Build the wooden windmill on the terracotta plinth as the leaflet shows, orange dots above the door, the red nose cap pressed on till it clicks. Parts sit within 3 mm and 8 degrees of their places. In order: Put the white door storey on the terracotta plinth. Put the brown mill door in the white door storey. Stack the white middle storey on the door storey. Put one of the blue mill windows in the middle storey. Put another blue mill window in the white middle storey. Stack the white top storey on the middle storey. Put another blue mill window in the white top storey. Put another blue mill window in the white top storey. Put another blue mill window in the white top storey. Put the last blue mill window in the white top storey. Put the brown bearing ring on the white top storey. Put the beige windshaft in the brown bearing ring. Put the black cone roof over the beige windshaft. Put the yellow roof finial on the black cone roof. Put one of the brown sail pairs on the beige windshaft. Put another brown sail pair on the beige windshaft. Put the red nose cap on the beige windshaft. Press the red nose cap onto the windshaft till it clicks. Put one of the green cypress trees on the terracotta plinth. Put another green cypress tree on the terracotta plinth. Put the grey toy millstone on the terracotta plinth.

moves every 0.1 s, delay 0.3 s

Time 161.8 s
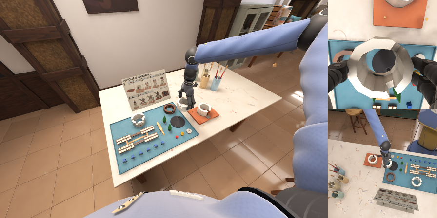C548 R539648403500600499545500411104t500433676i515559678m485559678e629521352 E497547

R550504511e524506483
R550506511e522507484
R547508510e519509486
R536510507e513510491
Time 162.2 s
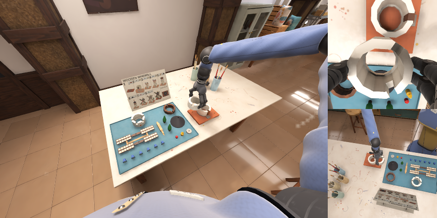C548 R565650409500600499545499411104t500433676i515559678m485559678e641521343 E497547

R524511505e507509496
R511506502
hold
hold
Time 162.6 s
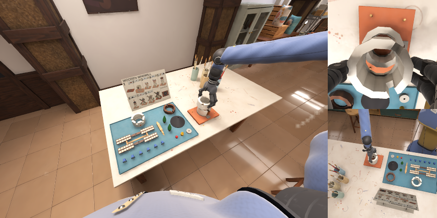C548 R584654414500600499545500411104t500433676i515559678m485559678e649524337 E497547

hold
hold
hold
R498498499
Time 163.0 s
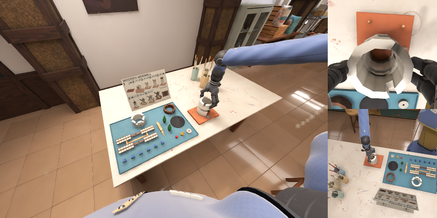C548 R588656415500600500545500411104t500433676i515559678m485559678e650525336 E497547

hold
R498498499
hold
hold
hold
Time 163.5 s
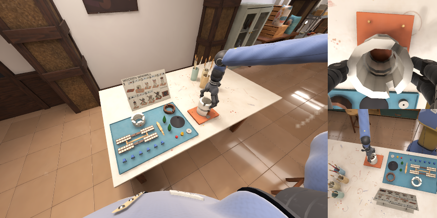C548 R587656415500600500545500411104t500433676i515559678m485559678e650525337 E497547

R500500499
R500502500
R501503500
R501502500
R501502499
R500502499
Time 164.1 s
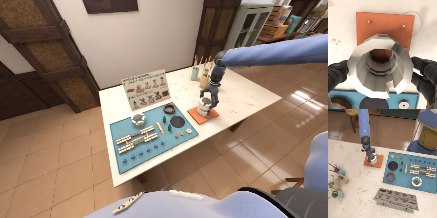C548 R588657415500600500545500411104t500433676i515559678m485559678e650526337 E497547

R500502499
R499502499
R499503499
R499503499
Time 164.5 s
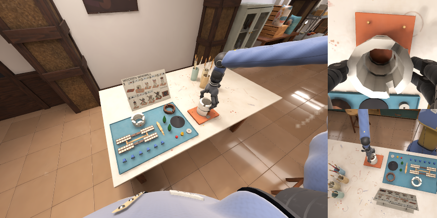C548 R588659415500600500545500411104t500433676i515559678m485559678e650527337 E497547

hold
hold
hold
Rt500518501i500485500m500485500
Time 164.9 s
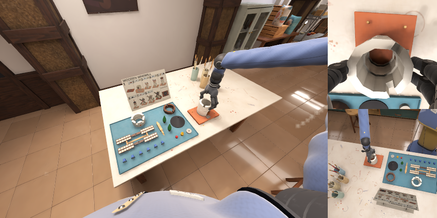C548 R588661415500600500545500411104t500433676i515559678m485559678e650528338 E497547

Rt500506500i500495500m500495500
Rt500499500i500501500m500501500
Rt500498500i500502500m500502500
R499499499t500497500i500503500m500503500
Rt500497500i500504500m500504500
Rt500493500i500511500m500511500
Rt500497500
Rt500499500i500507500m500507500
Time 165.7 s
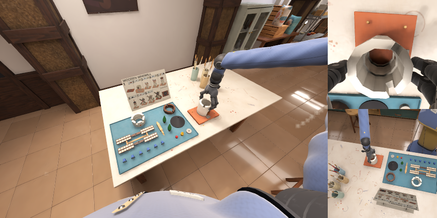C548 R588661415500600500545500411109t500429676i515561678m485561678e650528338 E497547

Rt500502500m500502500
hold
hold
hold
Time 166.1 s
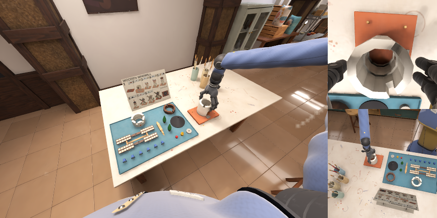C548 R588661415500600500545500411122t500427676i515571678m485571678e650528338 E497547

hold
R499490499
R499481499
R498476498
R496476497t500505500i500496500m500496500
R491480493t500513500i500488500m500488500e498489499
R486485489i500488500m500488500e498492500
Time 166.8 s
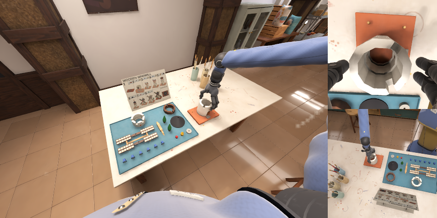C548 R588658415500600500545500411122t500427676i515571678m485571678e650527337 E497547

R479488484t500509500i500488500m500488500e498496501
R474491479t500504500i500488500m500488500
R471492476t500503500i500488500m500488500
R470494475t500505500i500488497m500488497
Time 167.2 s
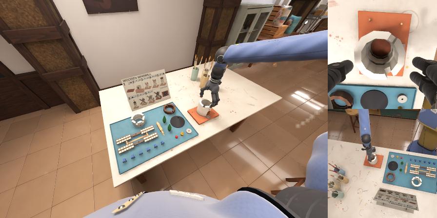C548 R585650413500600500545500411103t500437676i515562678m485563678e650522335 E497547

R470495475t500508500i500488491m500488491
R469496476t500509500i500488486m500488486e493498506
R469498476t500510497i500488485m500488485e490498508
R470498475t500512490i500489490m500489490e490499508
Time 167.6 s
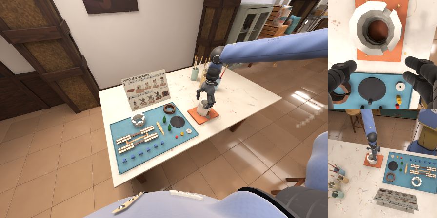C548 R575647404500600500545500411088t500441676i515551678m485551678e649521336 E497547

R470498475500499500500t500512486i500489495m500489495
R470499476t500513486i500490499m500490499
R470500476t500510491i500495500m500495500
R470501475t500508495i500495500m500495500
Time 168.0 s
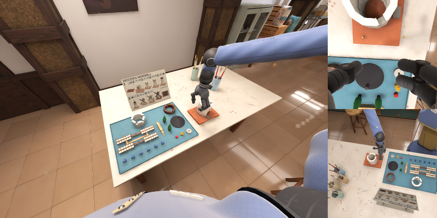C548 R561647393501600500545500411057t500454673i515533661m485533661e645519339 E497547

R469502475t500506499i500496500m500496500e485502512
R470503476t500505500e484501512
R470504476t500504500e483503513
R470505475e483505513
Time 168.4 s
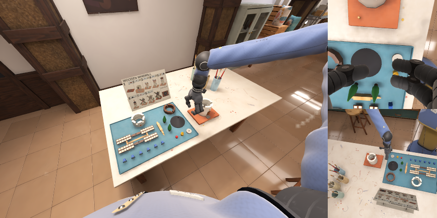C548 R548647382501600500546500411034t500468659i515525660m485525660e640519344 E497547

R470507476t500504499i500498499m500498499e482507514
R471509476t500503500i500499500m500499500e482507514
R471510476t500502499i500498499m500498499
R472511477t500504499i500497499m500497499
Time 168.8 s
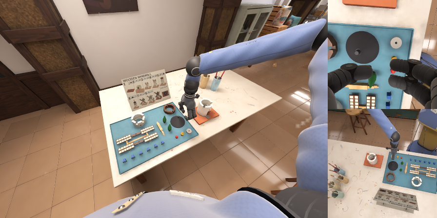C548 R535649372501600500546500411026t500473659i515521660m485521660e631519350 E497547

R472513477t500502500i500501500m500501500
R473515478
R474518479
R475520479e475517514
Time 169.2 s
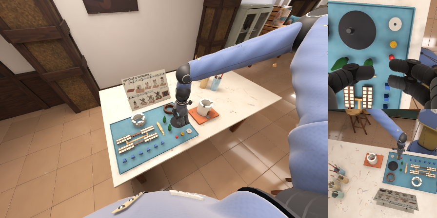C548 R523654362501600500546500411021t500476658i515519660m485519660e620522358 E497547

R476521479e474517513
R476521480
R476522480500499501500
R477523481
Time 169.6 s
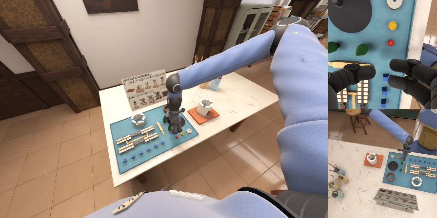C548 R512662353501600500546499411021t500478658i515521660m485521660e607529365 E497547

R480523483
R483522486
R488519489
R492514493
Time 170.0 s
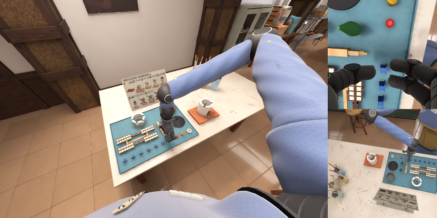C548 R502672344500600500546500411021t500478658i515521660m485521660e595537370 E497547

R496507497e496505501
Re499499500
hold
hold
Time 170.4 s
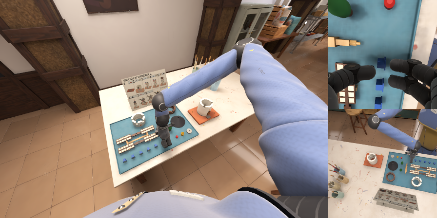C548 R497681340500600500546500411021t500478658i515521660m485521660e587546373 E497547

R500505499500501500500
R500512499
R500514499
R499510499
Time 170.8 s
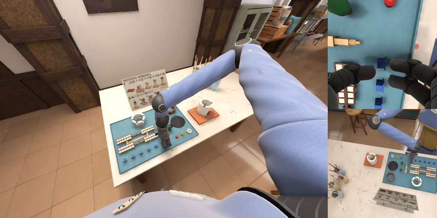C548 R497682340500600500546500411021t500478658i515521660m485521660e587546373 E497547

R499505499
hold
hold
Rt500504500i500496500m500496500
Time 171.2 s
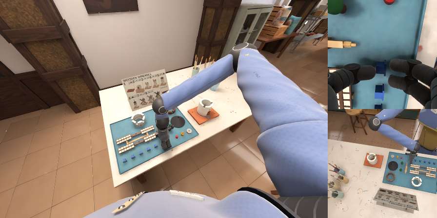C548 R497687340500600499545499411021t500478658i515521660m485521660e586550373 E497547

Rt500505500
Ri500495500m500495500
Rt500503500i500495500m500495500
Rt500503500i500495500m500495500
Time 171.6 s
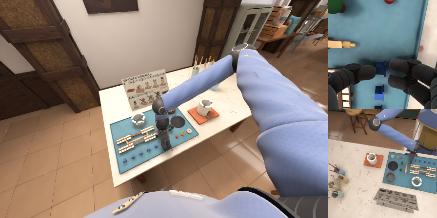C548 R497688340500600500545500411018t500479658i515520660m485520660e586551373 E497547

Rt500498500i500495500m500500501
Rt500501499i500499499m500499499
Rt500503497i500498498m500498498
Rt500506496i500497497m500496497
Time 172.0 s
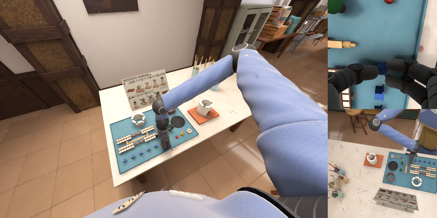C548 R497688340500600500545500411011t500482659i515515660m485515660e586551373 E497547

Rt500506497
Ri500495498m500495498
hold
Rt500506497
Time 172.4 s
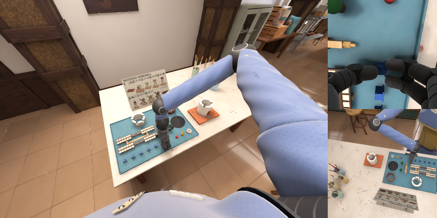C548 R497688340500600500545500411011t500482658i515515660m485515659e586551373 E497547

R499497499
R499486500500501499500
R501473501500502499500
R508464506500504500500
R517461511500507500500e531468491
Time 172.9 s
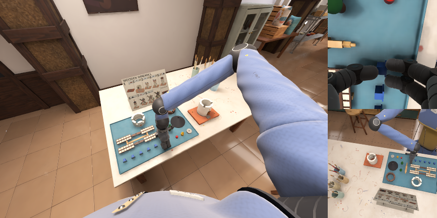C548 R497687340500600500545500411011t500482658i515515660m485515660e586551373 E497547

R524461518500510500500e538466487
R528463522500512500500
R531466524500513500500
R532467525500513499500
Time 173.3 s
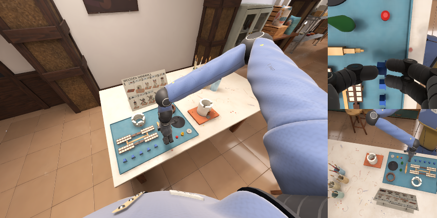C548 R502672344500600500538500407011t500482658i515515660m485515660e593540371 E497547

R534471526499514499500
R536475528500515499500e543486476
R538480529500515499500e542487475
R539483530500515499500e538492476
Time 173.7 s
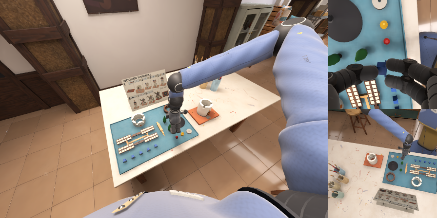C548 R516658355500600500519500402011t500482658i515515660m485515660e612528363 E497547

R540486530500516500500e536497476
R540490530500516499500e534500478
R541493531501515499500e530502479
R541495531501515499500i500495497m500496499e527503480
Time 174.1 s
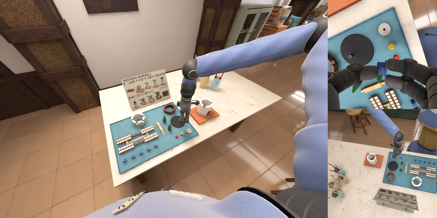C548 R533649368500600499496499400011t500482658i515515660m485515660e629522352 E497547

R541497531501515499500e524504482
R541498531501514499500e521506484
R541500531500513499500e518506486
R541501530500513500500e516507487
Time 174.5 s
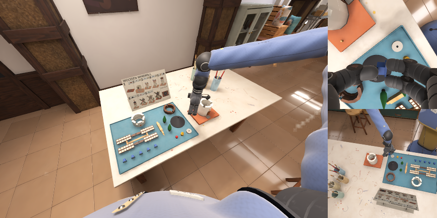C548 R549647381500600499475499403011t500482658i515515660m485515660e643522342 E497547

R539503530501512499500e513507490
R537505528501510499500e511507492
R528508521501507499500
R518509513501505499500
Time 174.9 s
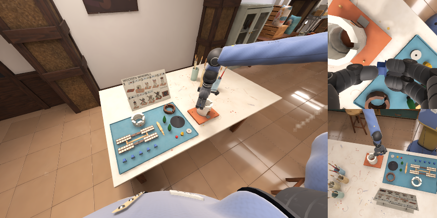C548 R570647396499600499454499411011t500482658i515515660m485515660e651524336 E497547

R508506506
hold
hold
hold
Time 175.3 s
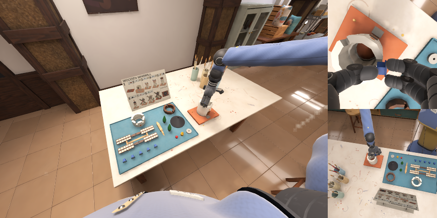C548 R581652405500600499445499416011t500482658i515515660m485515660e653527334 E497547

R499499499
R499501499501500501500
R498502498502500502500
R498503498502500502500
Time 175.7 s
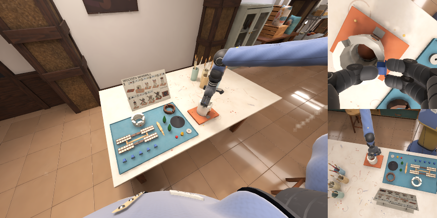C548 R581652405500600500445500416011t500482658i515515660m485515660e654527334 E497547

R498503498501500502500
R499504499
R499504499
R499503499
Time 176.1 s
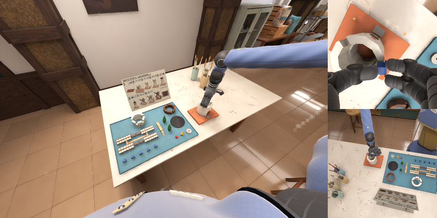C548 R580653405498600502445500416011t500482658i515515660m485515660e655529332 E497547

R499502499
R499502499
R499502499
R499502499
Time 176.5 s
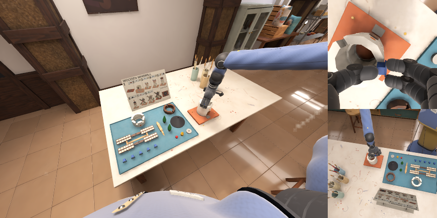C548 R581656405497600502445500416011t500482658i515515660m485515660e656530332 E497547

R499502499
R499502499
R499503499
R499503499
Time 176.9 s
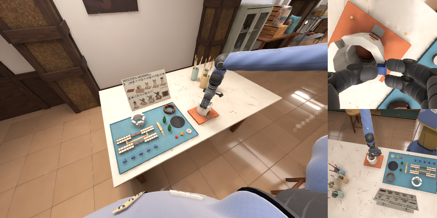C548 R581657405497600502445500416011t500482658i515515660m485515660e656531332 E497547

R499503499
R499503499
R499503499
R500502499
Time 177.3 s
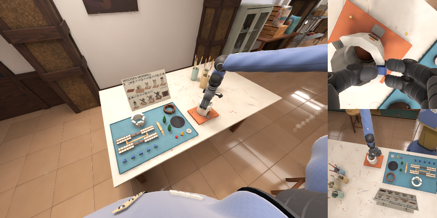C548 R580659405497600502445500416011t500482658i515515660m485515660e656532333 E497547

hold
R499498499
hold
hold
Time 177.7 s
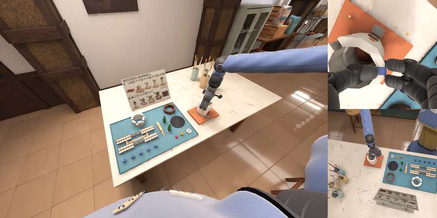C548 R581661405497600502445500416011t500482658i515515660m485515660e656533333 E497547

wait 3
Rt500505498i500496498m500497499
Rt500502499i500498499m500499499
Rt500499500i500501500m500501500
Rt500498500i500502500m500502500
Rt500496500i500504500m500504500
Rt500497500i500505500m500505500
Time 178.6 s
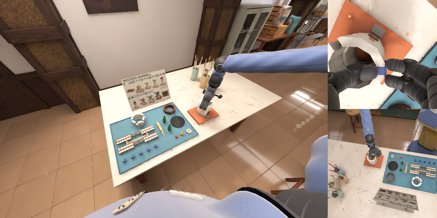C548 R581661405497600502445500416011t500482659i515515660m485515660e655533333 E497547

hold
Rm500502500
hold
hold
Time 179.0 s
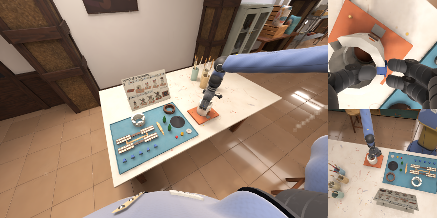C548 R581661405497600502445500416017t500479659i515518660m485518660e656533333 E497547

hold
R498488498
R494479496500498500500i500501500m500501500
R484478489500496500500
R474482480500494500500
R465487474500492499500e492493507
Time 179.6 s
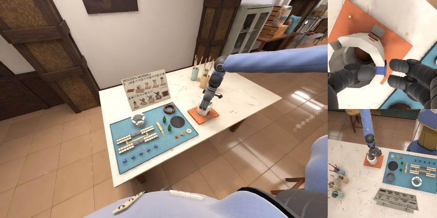C548 R580659405497600502445500416020t500478658i515520660m485520660e656532333 E497547

R459491471500490499500e486493512
R456494469500489500500e485496513
R456496468500488500500e484497514
R456497467500487500500e479498517
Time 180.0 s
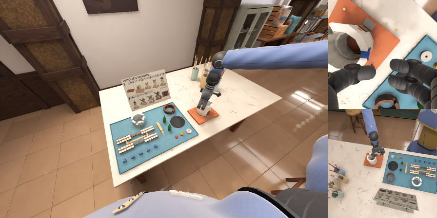C548 R570652398497600502453500412020t500478658i515521660m485521660e654529334 E497547

R456499468499487500500e478498518
R457500468499486500500
R457501468499486499500
R456503468500486499500
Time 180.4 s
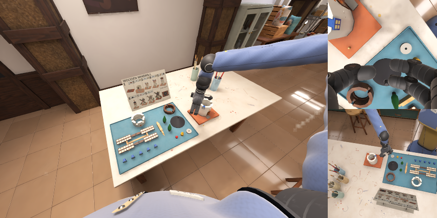C548 R554650386498600503467502406021t500478658i515521660m485521660e646526340 E497547

R456505468500485500500e467501522
R457507468499485500500e465502522
R458509469499486500500e463505522
R458512469500486500500
